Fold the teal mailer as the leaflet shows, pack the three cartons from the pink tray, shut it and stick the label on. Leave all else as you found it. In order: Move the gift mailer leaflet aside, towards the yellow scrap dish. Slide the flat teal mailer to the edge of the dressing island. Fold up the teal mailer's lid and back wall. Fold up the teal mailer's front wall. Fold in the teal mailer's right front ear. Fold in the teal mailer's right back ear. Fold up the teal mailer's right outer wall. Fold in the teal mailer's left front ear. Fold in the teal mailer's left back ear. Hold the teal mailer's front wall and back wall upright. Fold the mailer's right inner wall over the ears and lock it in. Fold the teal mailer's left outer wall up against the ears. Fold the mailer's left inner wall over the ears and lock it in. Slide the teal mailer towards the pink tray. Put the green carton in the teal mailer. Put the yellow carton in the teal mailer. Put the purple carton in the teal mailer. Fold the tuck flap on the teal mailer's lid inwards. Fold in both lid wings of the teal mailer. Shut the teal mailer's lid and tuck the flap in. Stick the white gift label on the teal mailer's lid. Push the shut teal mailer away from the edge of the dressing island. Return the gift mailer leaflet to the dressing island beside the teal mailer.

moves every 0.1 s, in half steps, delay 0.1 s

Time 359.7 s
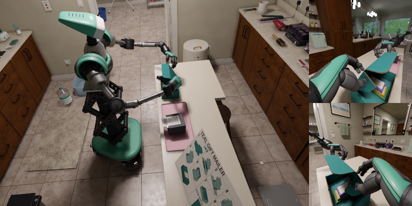C543 R516746559484569571578465552026t515526624i524567625m507567625r490540566l479539559e426732491 L514745606488569429420535548023t515471624i523433626m506433626r490460566l478461560e427731688

R489510501501502483500 L490510503499502484500
R480516502501504473500t502504500 L482518504501502473500t503501501
R476522502500502467500 L477522500501502466500
R479522501501500466500t500503500 L480522500501500466500t501501500
R483524502500500467500 L482524501500500467500t500501500
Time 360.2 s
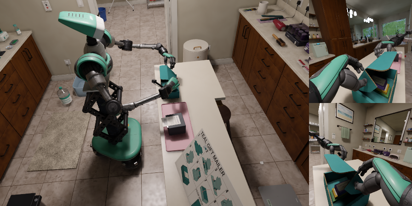C543 R512749559500571571568448551024t517528624i524567625m507567625r490540566l479539559e418738489 L511748607502570429430552549024t517472625i523433626m506433626r490460566l478461560e420737690

R486524502501500470500t499502500 L484526501501500470500
R487524500502500471500t499501500 L486526502501500470500t499500500e467528500
R486526499502500471500 L486524502501500470500t499500499
R488526499501500470500i499499500 L486524502501500470500t498500499i500501499
R490524500499500472500e472526513 L488522499499500472500
